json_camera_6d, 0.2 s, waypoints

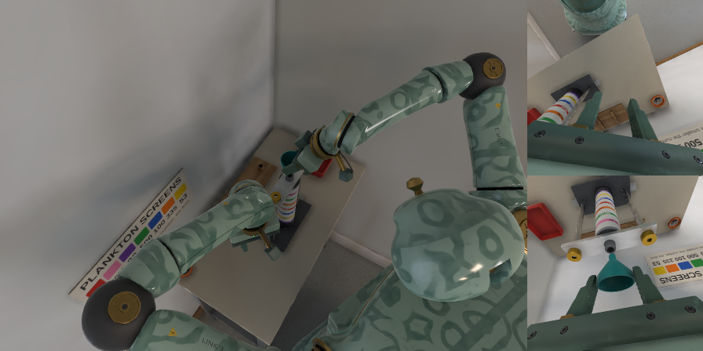R 75 -36 849, -44 25 86, -52 72 -47, 55. L -22 166 823, 2 54 84, -95 28 -16, 42. Base. Camera 1051, -1 -55 -83
{"right": {"position": [0.075, -0.036, 0.849], "rotation": [0.733, 0.654, 0.187, -0.519, 0.716, -0.467], "gripper": 0.055}, "left": {"position": [-0.022, 0.166, 0.823], "rotation": [0.315, 0.796, -0.516, -0.949, 0.275, -0.155], "gripper": 0.042}, "base": [0.000, 0.000, 0.000]}

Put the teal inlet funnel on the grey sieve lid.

{"right": {"position": [0.075, -0.035, 0.854], "rotation": [0.733, 0.654, 0.187, -0.519, 0.716, -0.467], "gripper": 0.050}, "left": {"position": [-0.022, 0.166, 0.823], "rotation": [0.315, 0.796, -0.516, -0.949, 0.275, -0.155], "gripper": 0.042}, "base": [0.000, 0.000, 0.000]}
